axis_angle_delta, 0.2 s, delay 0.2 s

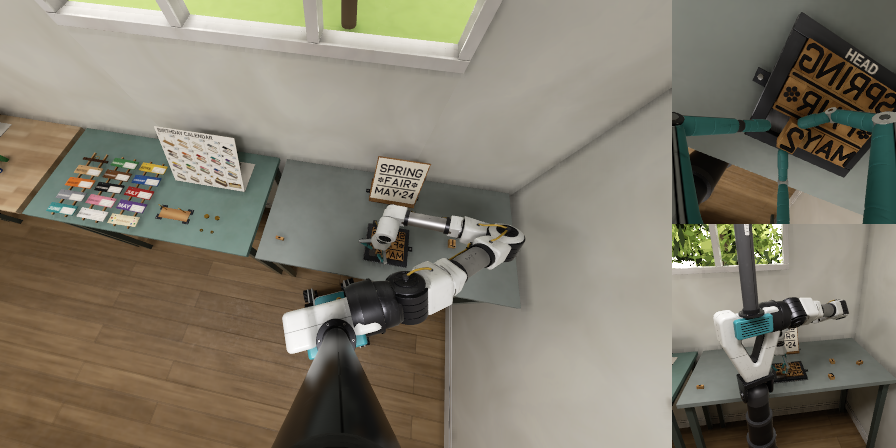R 260 -278 37, -1 -1 -100, -45 -89 1, 43, tips 0 -26 172, 25 13 173, -25 13 173. Base. Camera 31 -24 1120, 35 -8 -93, -24 -97 0

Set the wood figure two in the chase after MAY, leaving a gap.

position: -0.2 1.0 -0.4; rotation: 0.03 0.03 1.00 2.1; gripper: 2.8; thumb: 0.0 0.1 0.0; index: -0.5 -0.1 -0.1; middle: 0.5 -0.1 -0.1
base: 0.0 0.0 0.0
